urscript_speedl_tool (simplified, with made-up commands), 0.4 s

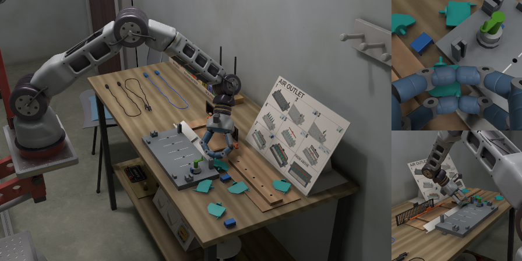R 52 946 1361, -18 78 -61, -96 -1 27, 0, tips 18 -7 130, 18 6 130, -18 8 132, -18 -6 132. Base. Camera 980, -1 52 85, 100 1 0

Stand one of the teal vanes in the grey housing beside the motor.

speedl(in_tool([0.000, 0.000, 0.000, 0.00, 0.00, 0.00]), a=5)
rq_move(226)
set_thumb([0.000, -0.023, 0.003])
set_index([0.000, 0.031, 0.006])
set_middle([0.000, 0.028, 0.005])
set_ring([0.000, -0.034, 0.005])
set_base([0.000, 0.000, 0.000])
